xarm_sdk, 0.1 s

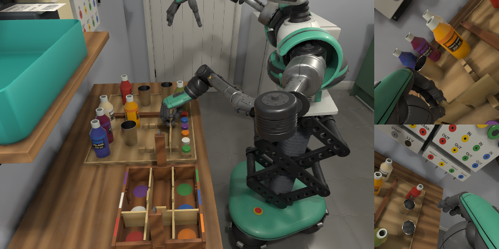R 484 -4 371, 0 0 -100, 100 0 0, 96, tips 15 -12 123, 21 106 124, 4 106 125, -13 107 122, -28 104 102. L 493 258 84, 11 17 -98, -97 -18 -14, 0, tips 15 -41 124, 24 -54 125, 6 -54 125, -10 -40 61, -21 -40 55. Base. Camera 299 1026 641, 14 -80 -58, -99 -17 0
right.set_servo_cartesian([483.8, -3.5, 370.9, -179.9, 0.0, 90.0])
right.set_gripper_position(850)
right.move_thumb(14.9, -12.0, 123.1)
right.move_index(21.1, 105.6, 124.2)
right.move_middle(3.9, 106.3, 125.3)
right.move_ring(-12.5, 106.7, 121.6)
right.move_little(-28.1, 104.4, 102.2)
left.set_servo_cartesian([492.5, 258.0, 83.8, -171.8, 8.3, -78.1])
left.set_gripper_position(0)
left.move_thumb(14.9, -41.2, 124.1)
left.move_index(24.3, -54.2, 125.4)
left.move_middle(6.0, -54.5, 125.2)
left.move_ring(-9.5, -40.4, 61.1)
left.move_little(-20.8, -39.8, 55.4)
base.move(0.0, 0.0, 0.0)

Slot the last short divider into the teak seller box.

right.set_servo_cartesian([483.6, -3.6, 371.0, -179.9, 0.0, 90.0])
left.set_servo_cartesian([492.3, 262.9, 113.7, -171.8, 8.3, -80.7])
left.move_thumb(23.2, -88.5, 90.9)
left.move_index(17.3, -29.3, 111.5)
left.move_middle(4.3, -32.0, 110.3)
left.move_ring(-9.6, -40.3, 58.8)
left.move_little(-20.9, -39.7, 53.6)
base.move(0.1, 0.0, 0.0)
